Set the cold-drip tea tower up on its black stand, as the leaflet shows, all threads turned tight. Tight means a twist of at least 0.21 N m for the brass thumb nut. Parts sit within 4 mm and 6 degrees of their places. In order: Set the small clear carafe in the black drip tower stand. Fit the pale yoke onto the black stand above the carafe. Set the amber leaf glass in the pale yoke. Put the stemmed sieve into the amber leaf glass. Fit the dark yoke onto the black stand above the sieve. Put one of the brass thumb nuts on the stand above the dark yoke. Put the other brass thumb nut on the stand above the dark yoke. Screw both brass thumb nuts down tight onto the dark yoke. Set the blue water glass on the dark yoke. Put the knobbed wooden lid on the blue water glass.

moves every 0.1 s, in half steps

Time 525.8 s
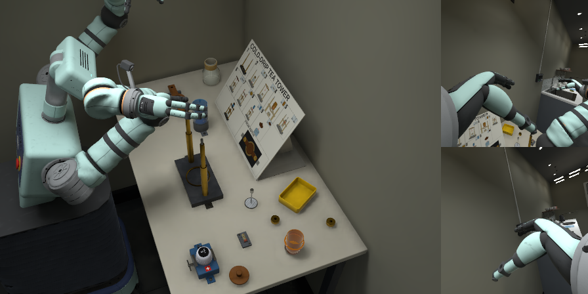C548 R482671430589533532544460420080t513490603i518589604m503590605e449721478 L446665521516547413407536502081t513510603i518411604m503411605e404718594

R498498499 L498498499
B501496500
B503487501
B506475501
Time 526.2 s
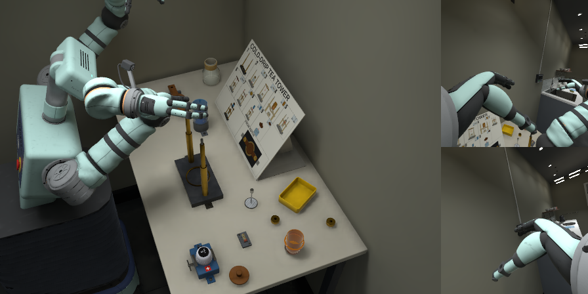C548 R483670430589533532544459420080t513490603i518589604m503590605e451721476 L446664521516546413407536502081t513510603i518411604m503411605e406718592

R504502486 B509464502
B512454502
B514446503
L498496496 B515442503
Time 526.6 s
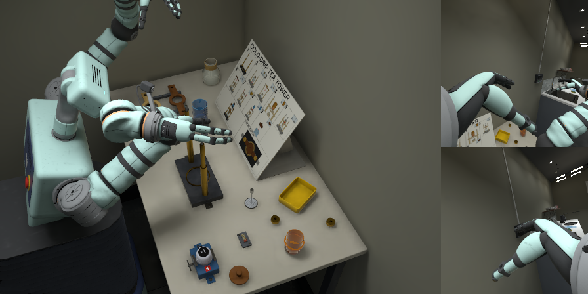C548 R495671412588533533545460420080t513490603i518589604m503590605e462721460 L458665504516547413407536502081t513510603i518411604m503411605e416718575

B515440503
B515440503
B514443503
B512450502
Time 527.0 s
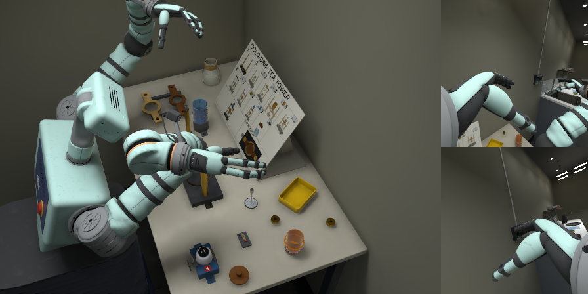C548 R512671389588533534546460421080t513490603i518589604m503590605e476721439 L474665479517547413407535501081t513510603i518411604m503411605e430718554

B510459501
B508469501
B505481501
B502492501
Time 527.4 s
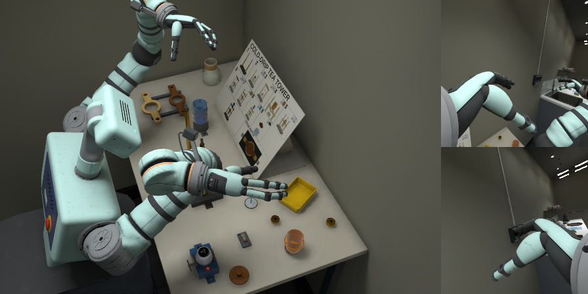C548 R519671379588533534546460421080t513490603i518589604m503590605e484721428 L481665469517547413406535501081t513510603i518411604m503411605e437718542

hold
hold
hold
hold
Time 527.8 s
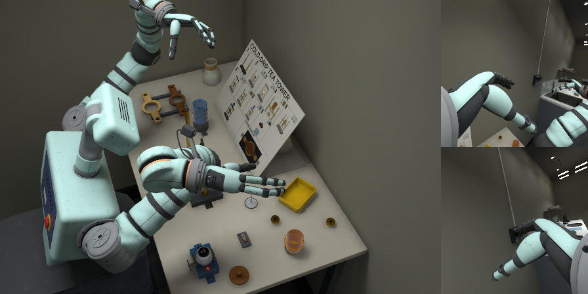C548 R519671380588533534546460421080t513490603i518589604m503590605e485721427 L480664471517547413407536500081t513510603i518411604m503411605e438718542

hold
hold
hold
hold
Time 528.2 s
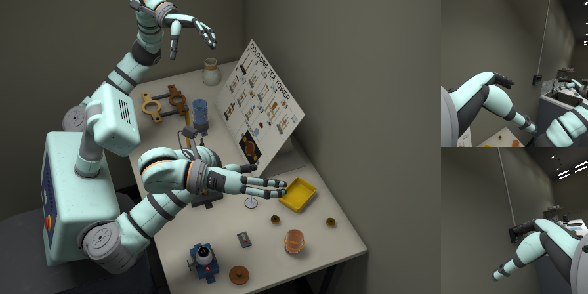C548 R519671380588533534546460421080t513490603i518589604m503590605e485721427 L480664470517547413407536500081t513510603i518411604m503411605e438718542

hold
R497496498 L497496498
R495486497e500496500 L493486496e492488502
R490470496501500498500e495484497 L490470496501500498500e482472503
R486456496e492474495 L486456496e477458502
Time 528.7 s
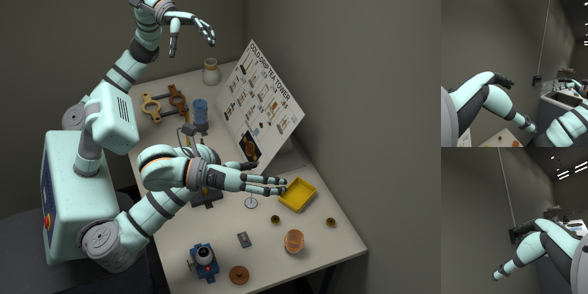C548 R518668380588533534546460421080t513490603i518589604m503590605e484718427 L480661470518547413407536500081t513510603i518411604m503411605e435714542

R489448495e490468494 L487448494e477452499
R493442496e488462492 L492442497e477446495
R498450499500500500500e490470496 L498450499500500500500e482454495
R502460501e492476497 L504460500e485460498
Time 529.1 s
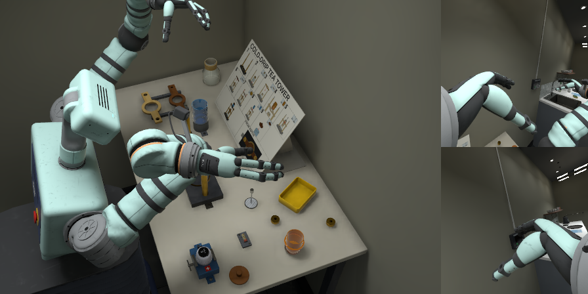C548 R516656379588532534546460421080t513490603i518589604m503590605e480708425 L477650469518547413407537501081t513510603i518411604m503411605e430702541

R502458501e492474495 L504458500e485458498
R500458500e492472495 L500456500e483458496
R498460499e492476495 L497458498e486462496
R499460497e492476495 L498462499e489464495
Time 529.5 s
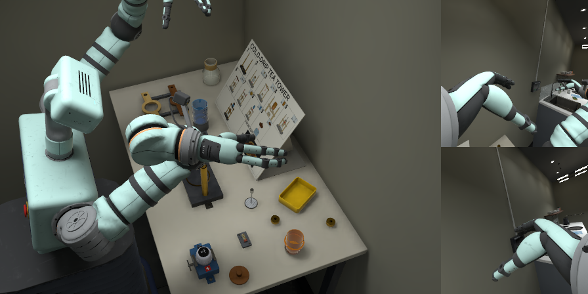C548 R517647379588532534546460421080t513490603i518589604m503590605e478701424 L478641470518547413407537501081t513510603i518411604m503411605e426692540

R501462498e492476495 L500464500e490466496
R502462501e492476495 L503462499e489462495
R502460501e492476495 L503460499e490460494
R502464501e493478493 L503464502e492464495
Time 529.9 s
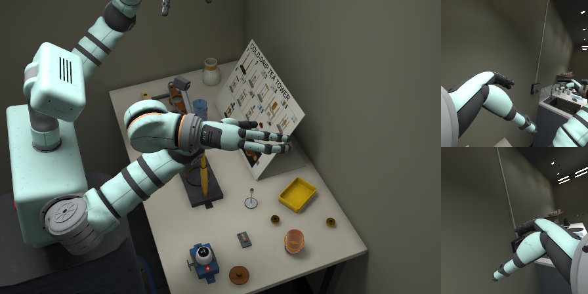C548 R518639379588532534546460421080t513490603i518589604m503590605e476695423 L479633470518547413407536501081t513510603i518411604m503411605e423683539

R504472500499500502500e493484496 L503472502e491470499
R504486500 L504486500499500502500e496480500
R504496500 L504496500e500496500
R502500501 Le504504498
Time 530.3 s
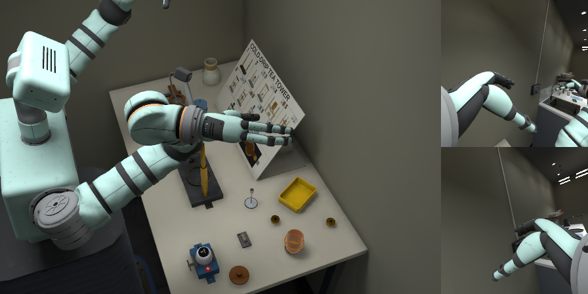C548 R518636380588533534546460421080t513490603i518589604m503590605e475693422 L480630470517547413407536501081t513510603i518411604m503411605e421679539

hold
hold
L492494497
R499498497501502498500 L493502503
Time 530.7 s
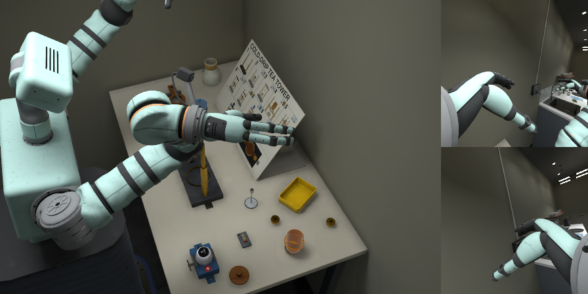C548 R519636380588533534546460421080t513490603i518589604m503590605e475692422 L481630471517547413407536501081t513510603i518411604m503411605e422679539

R515512498501508498500 L495514516497502501500
R538532500501516498500 L496536536494506501500
R563556502500524493500 L497564560492510502500
R577576502497530486500e537654445 L497584579491508504500
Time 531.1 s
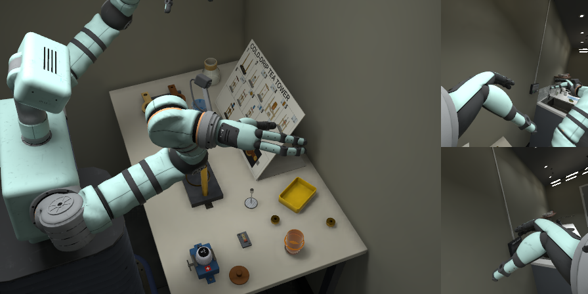C548 R527644379592531524536459416080t513490603i518589604m503590605e479706421 L480638478514543411406535503081t513510603i518411604m503411605e420689546

R579590503490532479500e530678415 L497594583490504505500
R573596504481524474500e505676413 L497598576490498505500
R566600511473510471500e481664414 L499600573493492507500
R557600522471496472500e463644413 L501602572496488510500
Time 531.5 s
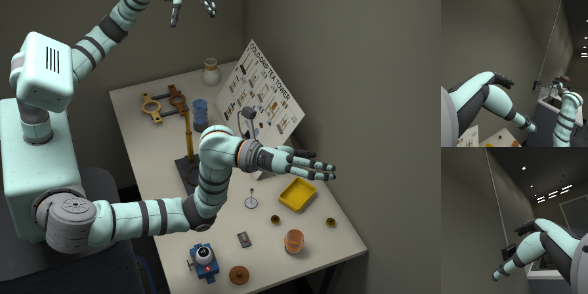C548 R543662381598518505514447416080t513490603i518589604m503590605e481743403 L480657494513537408405532499081t513510603i518411604m503411605e410709558

R549602538471482475500e453624411 L505604570497484512500
R543604549474468481500 L508604569498480515500
R536606551478458490500 L512604567499476516500
R528606549483454501500 L515604566502474515500
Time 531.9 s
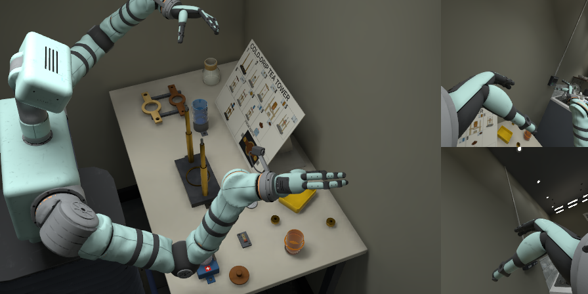C548 R554687392597503523518427434080t513490603i518589604m503590605e470766384 L483684512524536410404521483081t513510603i518411604m503411605e396722564

R523608543489452510500e459538412 L514604568504472517500
R515612536493452519500e463522405 L511602569505470518500e452528508
R509614527496456528500e468510406 L509600568505468518500
R505616518498460537500e473496405 L509600572505468518500
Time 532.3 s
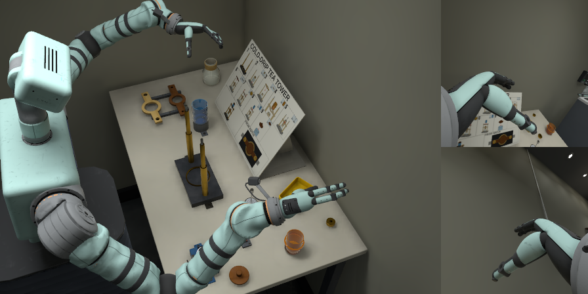C548 R558713402583517553548428449080t513490603i518589604m503590605e461772366 L486707528539542418408510462081t513510603i518411604m503411605e384728566

R502618508501464543500e478484405 L507598575507466519500
R496616495502470549500e479474406 L501594577507464519500
R490616482502476553500 L497592579508464517500
R483610468499482557500 L494592579511464516500
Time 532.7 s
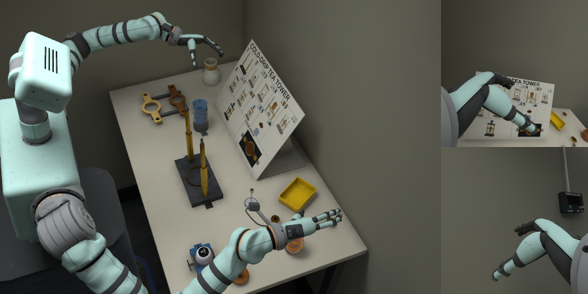C548 R557737403561538569576447462080t513490603i518589604m503590605e456768346 L487727543551550430418501442081t513510603i518411604m503411605e375730567

R478606453500488559500 L491588582512464515500
R477592447499494557500 L487582577511464512500
R476572449499500549500 L485568569510468511500
R477550457499502539500 L487550554507476507500
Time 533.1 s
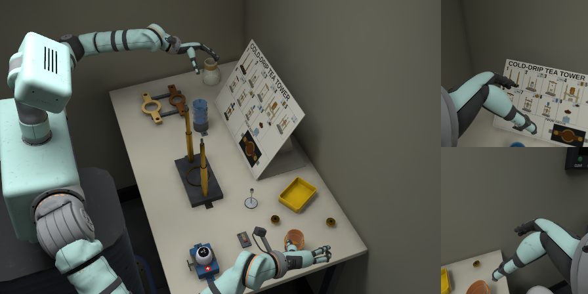C548 R551763392533560573594488467080t513490603i518589604m503590605e452760332 L485748563562561451438499421081t513510603i518411604m503410605e369732566

R484530469500502526500 L490532534507484504500
R490514482500500514500 L494516517503490502500
L497502508
hold
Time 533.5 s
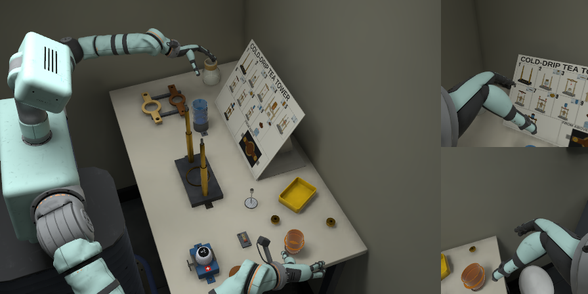C548 R549768388526564572594500467080t513490603i518589604m503590605e451757329 L484753568564564457445500417081t513510603i518411604m503410605e368734566

L498496499
hold
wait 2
R498494499 L497494498
L497492498
